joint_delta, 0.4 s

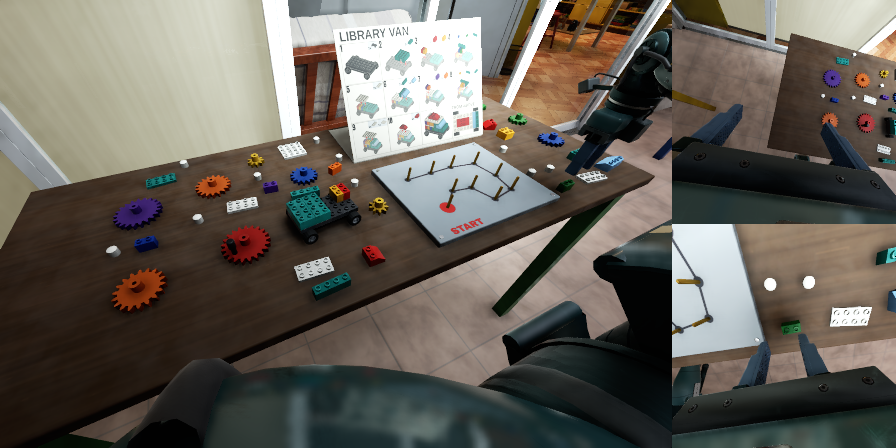R joints 91 85 -83 54 -94 97 -36, 338 -709 72, 0 1 -100, 6 -100 -1, 40. L joints 16 105 29 112 107 -94 28, 369 401 340, 56 1 -83, 0 -100 -1, 110. Torso joints 229. Base. Head -24 46. Camera 103 -33 398, 64 -28 -72, -41 -91 0

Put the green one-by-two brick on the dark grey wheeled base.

R480491491464507473496500 B500500500
